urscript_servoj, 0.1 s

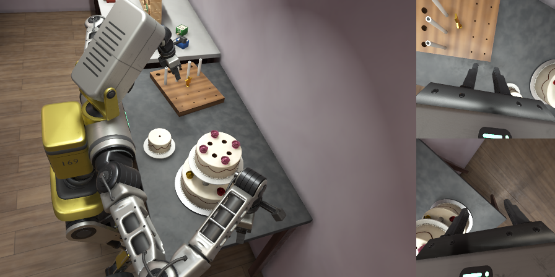R joints 132 84 -111 115 -84 104 -115, 358 -403 269, 12 -8 -99, -58 -82 -1, 80. L joints 112 84 -96 128 -94 88 -129, 382 341 235, 34 4 -94, 13 -99 1, 33. Torso joints 342. Base. Camera 24 -689 1062, 33 58 -74, 93 -35 14
servoj([2.3102, 1.4649, -1.9298, 2.0033, -1.4707, 1.8178, -1.9999]) # right
rq_move(71) # right
servoj([1.9530, 1.4708, -1.6760, 2.2278, -1.6372, 1.5390, -2.2571]) # left
rq_move(178) # left
set_torso([0.342])
set_base([0.000, 0.000, 0.0000])

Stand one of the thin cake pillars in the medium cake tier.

servoj([1.9067, 1.5667, -1.6780, 2.1453, -1.6959, 1.5168, -2.3402]) # left
set_base([0.000, 0.000, -0.0004])
